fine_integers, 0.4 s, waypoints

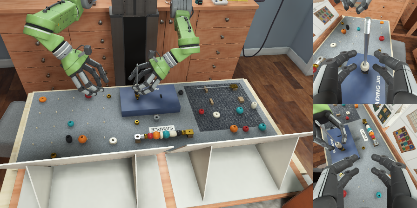R 590 -190 184, 22 61 -76, 94 -34 0, 30, tips 18 -23 147, 18 23 147, -18 23 147, -18 -23 147. L 519 -56 118, 14 -81 -57, -98 -17 0, 38, tips 18 28 147, 18 -27 147, -18 -28 146, -18 28 146. Base. Camera 1249 -132 757, -69 16 -71, 16 99 6
59011,-18963,18418,-21513,-15067,-7925,2980,1844,-2284,14667,1842,2296,14677,-1842,2302,14665,-1842,-2282,14652,51852,-5563,11766,18057,-15170,9425,3826,1842,2771,14654,1842,-2655,14671,-1842,-2754,14646,-1842,2771,14642,0,0,0

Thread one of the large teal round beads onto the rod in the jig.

59005,-18953,18427,-21518,-15072,-7921,2968,1844,-2362,14669,1842,2282,14681,-1842,2313,14660,-1842,-2290,14647,51665,-4585,11885,18058,-15171,9424,4204,1842,2942,14629,1842,-2876,14659,-1842,-2896,14611,-1842,2919,14606,2,4,-1
